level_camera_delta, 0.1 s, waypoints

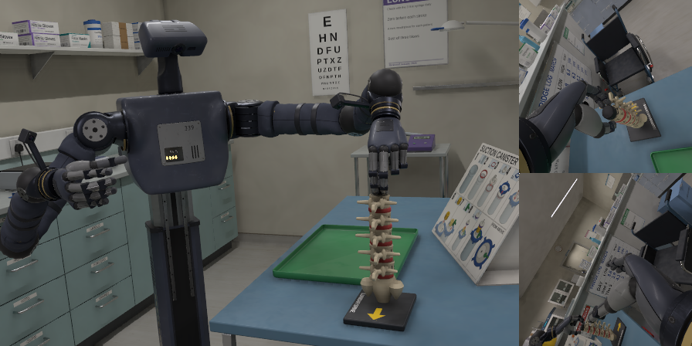R -276 138 960, 98 -17 1, 3 9 -100, 96, tips 15 -12 123, 21 106 124, 4 106 125, -13 107 122, -28 104 102. L 229 228 1063, 0 100 1, 23 -1 97, 35, tips 15 -22 125, 24 -71 125, 6 -72 125, -10 -40 66, -21 -39 59. Camera 492, -1 17 99, 100 7 0

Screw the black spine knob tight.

R499501499500500500500 L499500499499471500501t500500500i500501500m500500500r500499499l501500500
